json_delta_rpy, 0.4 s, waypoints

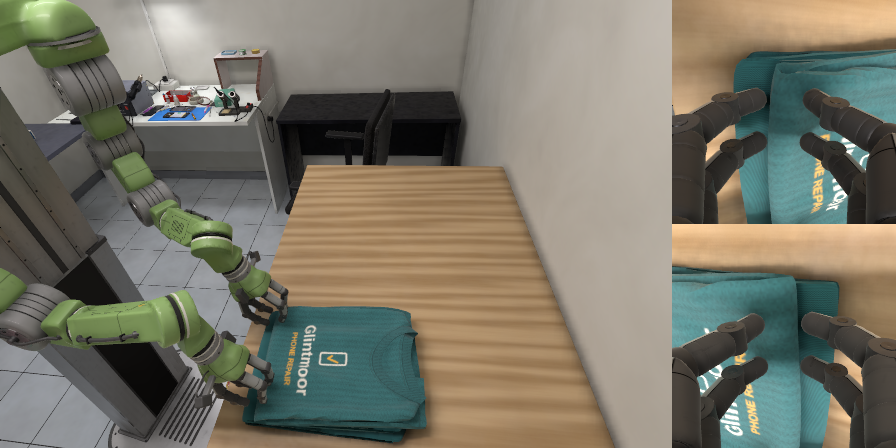R 538 -139 81, 35 6 -93, -91 -19 -36, 26, tips 18 -21 146, 18 21 146, -18 21 146, -18 -21 147. L 498 47 80, 35 6 -93, 92 19 35, 25, tips 19 21 147, 18 -21 147, -18 -21 146, -18 21 147. Base. Camera 846 -420 809, -26 72 -64, 96 28 -7

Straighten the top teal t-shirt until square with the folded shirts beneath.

{"right": {"position": {"x": 4.4, "y": 0.4, "z": -21.8}, "rotation": {"roll": 1.0, "pitch": 0.0, "yaw": 0.2}, "grip": 0.21, "thumb": {"thumb_x": 0.0, "thumb_y": 0.7, "thumb_z": 0.1}, "index": {"index_x": 0.0, "index_y": 0.2, "index_z": -0.3}, "middle": {"middle_x": 0.0, "middle_y": 0.1, "middle_z": 0.0}, "ring": {"ring_x": 0.0, "ring_y": 0.5, "ring_z": -0.6}}, "left": {"position": {"x": 4.1, "y": 0.8, "z": -21.1}, "rotation": {"roll": 0.9, "pitch": 0.2, "yaw": 0.0}, "thumb": {"thumb_x": 0.0, "thumb_y": 0.1, "thumb_z": 0.0}, "index": {"index_x": 0.0, "index_y": -0.4, "index_z": 0.5}, "middle": {"middle_x": 0.0, "middle_y": -0.3, "middle_z": 0.1}, "ring": {"ring_x": 0.0, "ring_y": 0.5, "ring_z": -0.4}}}
